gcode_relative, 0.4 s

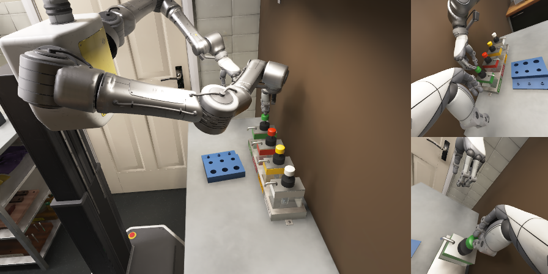R 684 188 1066, 0 0 -100, 17 98 0, 4, tips 17 40 134, 25 60 135, 7 59 135, -11 43 71. L 551 345 1100, 0 0 -100, -70 71 0, 52, tips 13 -16 134, 25 -85 136, 7 -85 135, -11 -44 71. Base. Camera 431 -769 1615, -1 82 -57, 100 -3 -7

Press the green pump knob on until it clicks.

T1 G91 G1 X-0.9 Y-0.2 Z-15.2 A0.0 B0.0 C0.0 S0.0
T1 M100 (thumb) 2.0 15.7 -5.9
T1 M100 (index) -1.1 -8.0 -2.4
T1 M100 (middle) -0.3 -6.4 -3.2
T1 M100 (ring) 0.0 0.0 -3.1
T2 G91 G1 X-0.6 Y-0.4 Z0.4 A0.0 B0.0 C0.0 S52.2
